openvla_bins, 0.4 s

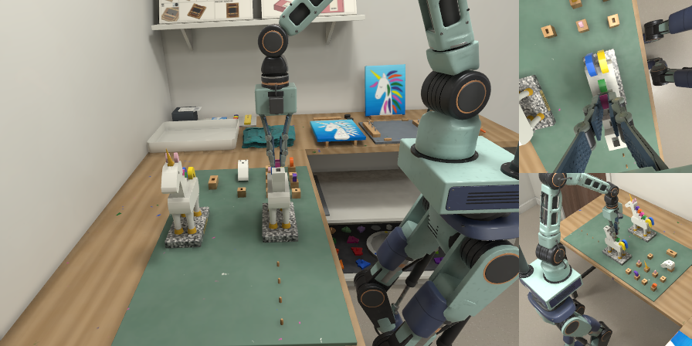R 45 -38 900, 5 90 43, 100 -4 -2, 11. Base. Camera 547, -4 -91 -42

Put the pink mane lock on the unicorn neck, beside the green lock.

128 134 131 128 128 128 14 128 128 128
